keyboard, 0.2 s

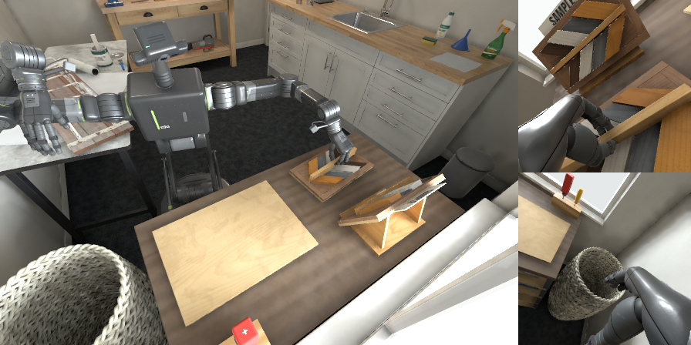R -577 479 572, 0 100 0, 26 0 -97, 96, tips 15 -12 123, 21 106 124, 4 106 125, -13 107 122, -28 104 102. L 349 731 755, 3 100 3, -64 -1 77, 10, tips 15 -32 124, 23 -56 126, 6 -58 125, -10 -43 56, -22 -42 51. Base. Camera 794, 2 73 68, 100 -3 0

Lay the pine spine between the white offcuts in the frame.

L> f4 x10
